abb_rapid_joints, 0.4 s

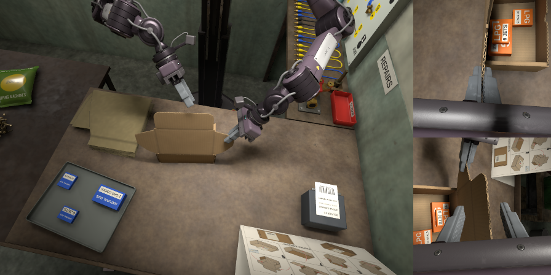R joints 39 24 -35 104 -67 -37 9, 551 26 303, 46 59 -67, 76 13 64, 50. L joints 45 44 -48 81 -63 -6 22, 581 162 173, 27 -54 -80, -96 -17 -21, 2. Torso joints 891. Base. Camera 968 143 857, -48 -7 -87, -19 98 3
T_ROB_R: MoveAbsJ [38.9,23.7,-35.4,103.7,-66.6,-36.5,9.5], vmax, fine, tool0;
T_ROB_R: g_MoveTo 50.0;
T_ROB_L: MoveAbsJ [44.7,44.1,-47.7,81.2,-63.2,-6.1,22.5], vmax, fine, tool0;
T_ROB_L: g_MoveTo 2.1;
Set_torso [890.7];
Set_base [0.0,0.0,0.0];

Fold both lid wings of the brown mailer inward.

T_ROB_R: MoveAbsJ [39.0,19.4,-40.2,94.8,-56.7,-37.2,0.0], vmax, fine, tool0;
T_ROB_L: MoveAbsJ [44.7,44.1,-47.7,81.2,-63.2,-5.8,22.2], vmax, fine, tool0;
T_ROB_L: g_MoveTo 0.1;
